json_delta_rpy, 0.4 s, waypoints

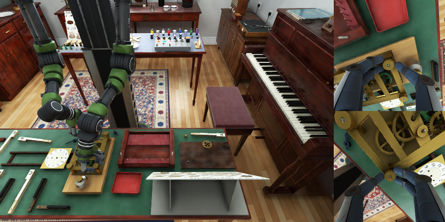R 389 -53 906, 0 0 -100, 85 -52 0, 20, tips 0 -19 145, 12 18 147, -12 17 146. L 583 67 907, 0 0 -100, 90 -44 0, 25, tips 0 21 145, 12 -20 147, -12 -20 147. Base. Camera 981 401 1655, -71 0 -71, 1 100 -1

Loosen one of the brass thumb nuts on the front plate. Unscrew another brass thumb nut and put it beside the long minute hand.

{"right": {"position": {"x": 1.5, "y": 0.7, "z": 0.3}, "rotation": {"roll": 0.0, "pitch": -0.4, "yaw": -40.4}, "grip": 0.15, "thumb": {"thumb_x": 0.0, "thumb_y": 0.1, "thumb_z": 0.0}, "index": {"index_x": 0.0, "index_y": -1.2, "index_z": 0.0}, "middle": {"middle_x": 0.0, "middle_y": -0.6, "middle_z": -0.3}}, "left": {"position": {"x": -1.9, "y": 0.0, "z": -0.4}, "rotation": {"roll": 0.1, "pitch": 0.2, "yaw": -41.4}, "grip": 0.20, "thumb": {"thumb_x": 0.0, "thumb_y": -0.1, "thumb_z": 0.0}, "middle": {"middle_x": 0.0, "middle_y": -0.3, "middle_z": -0.1}}}
